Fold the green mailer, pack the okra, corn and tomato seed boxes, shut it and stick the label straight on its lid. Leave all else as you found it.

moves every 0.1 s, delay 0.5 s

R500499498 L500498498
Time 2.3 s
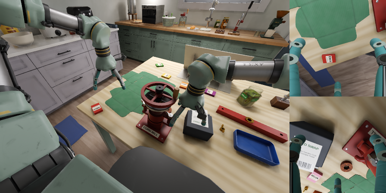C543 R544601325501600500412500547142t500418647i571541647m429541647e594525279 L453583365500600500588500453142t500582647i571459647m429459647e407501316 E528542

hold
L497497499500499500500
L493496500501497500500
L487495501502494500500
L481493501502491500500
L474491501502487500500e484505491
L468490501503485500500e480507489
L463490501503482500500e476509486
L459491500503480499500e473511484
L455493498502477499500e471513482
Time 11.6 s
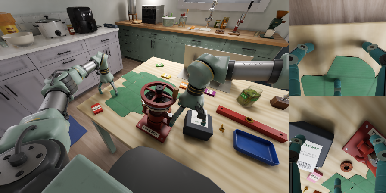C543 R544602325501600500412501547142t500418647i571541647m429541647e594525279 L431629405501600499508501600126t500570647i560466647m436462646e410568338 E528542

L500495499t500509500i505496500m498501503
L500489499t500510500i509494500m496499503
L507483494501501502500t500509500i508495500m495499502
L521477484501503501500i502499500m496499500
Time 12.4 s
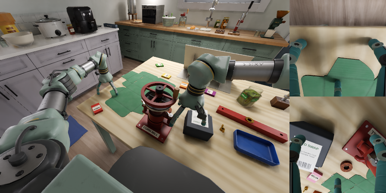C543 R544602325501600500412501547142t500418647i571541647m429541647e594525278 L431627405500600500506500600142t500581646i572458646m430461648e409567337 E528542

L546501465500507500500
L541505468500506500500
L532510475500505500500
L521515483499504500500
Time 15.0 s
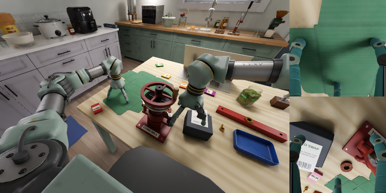C543 R544602325501600500412501547142t500418647i571541647m429541647e594525279 L452628390499600500523500597142t500583646i570458647m427457646e407569336 E528542

L491502505i501501500m506505503
L480502514500498501500t500498500m506505503
L469502523500497501500m506505503
L464502527t500498500
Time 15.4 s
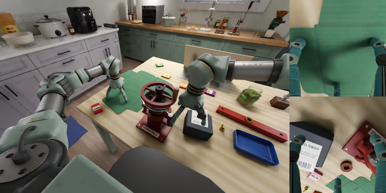C543 R544601325501600500412500547142t500418647i571541647m429541647e594525279 L451628391499600501523500597142t500583647i571459646m427458646e407569336 E528542

L463502528501497501500m506505503
L464502527501497501500t500498501
L465502524501494501500i499500500m507505503
L467501520501491501500
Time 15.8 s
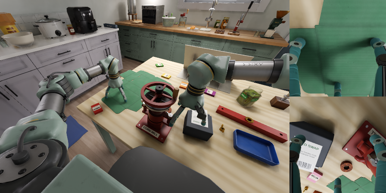C543 R544601325500600500412500547142t500418647i571541647m429541647e594525279 L447628394499600500522500598142t500582646i572460646m428458646e407569336 E528542

L472502514500488501500i499499501
L479502507500487501500m506506504
L486502501500489501500
L492502499501492501500t500500501
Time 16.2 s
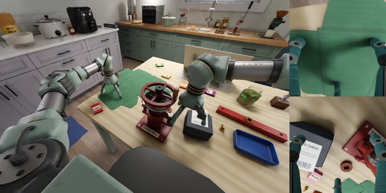C543 R544601325501600500412500547142t500418647i571541647m429541647e594525279 L437628403500600500519500598142t500581647i572460646m428459646e409568337 E528542

Lt500500501
Lt500499500i500498499m506506502
Lt500500499i500497499
Lm505506502
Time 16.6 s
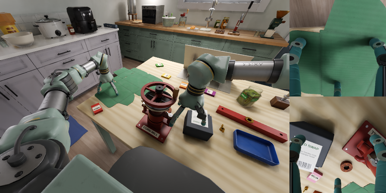C543 R544601325500600500412500547142t500418647i571541647m429541647e594525279 L430628406500600500508500600142t500581647i571460647m429459647e410567338 E528542

hold
L500496499500500500500i500497499
L499492498500499501500
L504490497501502501500i500497499
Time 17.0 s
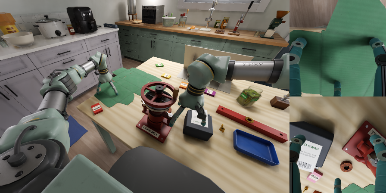C543 R544601325501600500412501547142t500418647i571541647m429541647e594525279 L429628406500600501505499600142t500582647i571460647m429459647e410567338 E528542

L514489495501508501500i501500500
L524489492501515501500m499499499
L531490490500519501500i500502501m496496498
L528492491500517501500m496495498
L519494494500512500500
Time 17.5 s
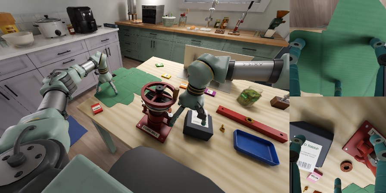C543 R544602325501600500412501547142t500418647i571541647m429541647e594525278 L429627406499600500505500600142t500582646i571457646m433463648e410566337 E528542

Lm498498499
hold
hold
hold
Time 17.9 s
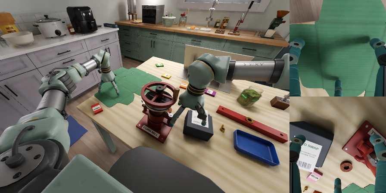C543 R544601325501600500412501547142t500418647i571541647m429541647e594525278 L437625404498600501522500598142t500581646i571459647m431461647e410565338 E528542

Lt500502499i501499499m498499499
Lt500509495i508496495m492495495
Lt500519488i517491489m483491489
Lt500523484i521488485m479488485
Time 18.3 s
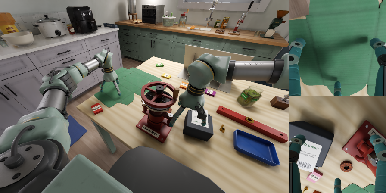C543 R544601325501600500412501547142t500418647i571541647m429541647e594525278 L439624403499600501527499596142t500582646i571459647m429459647e411565338 E528542

Lt500519486i517490486m483490486
Lt500510491i510494491m490494491
hold
hold
hold
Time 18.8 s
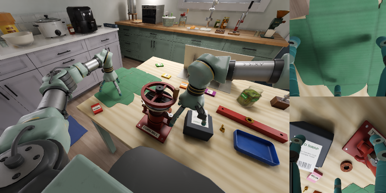C543 R544601325501600500412501547142t500418647i571541647m429541647e594525278 L439624403499600501527500596142t500599636i586451638m414451637e411565338 E528542

L501505499
L501512499
L501518499
L500519499
L500517498
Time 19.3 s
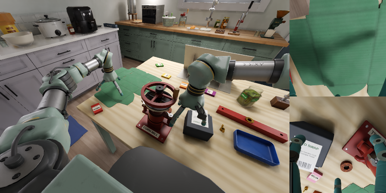C543 R544601325501600500412501547142t500418647i571541647m429541647e594525278 L439624403499600501527500596142t500609627i595445629m405445629e411565338 E528542

L500513498
L500510498
L500507499
hold
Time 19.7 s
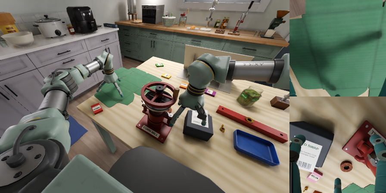C543 R544601325501600500412501547142t500418647i571541647m429541647e594525278 L439629403499600501527500596142t500609627i595445629m405445629e411567338 E528542

hold
hold
L500503499501499501500
L498503503501496501500m501501501
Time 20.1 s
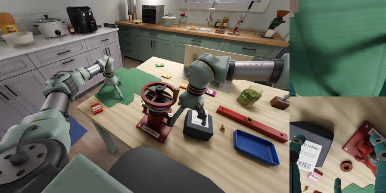C543 R544601325501600500412501547142t500418647i571541647m429541647e594525278 L439633403499600501527500596142t500609627i596445629m404444628e412569338 E528542

L495503507501493501500
L492503509501489501500
L491503510501486501500m501503502
L492503506501484501500m501504502
L494503502501483501500
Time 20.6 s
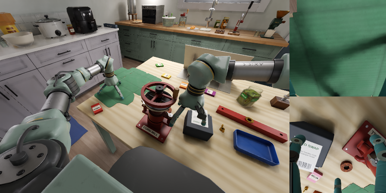C543 R544601325501600500412501547142t500418647i571541647m429541647e594525279 L439633404500600500526500596142t500609627i596445628m404444628e412569339 E528542

L498503497501483501500i498500501
L502503494501482501500m501505502
L509504492501482501500i498500501
L514504492501483501500i498499501
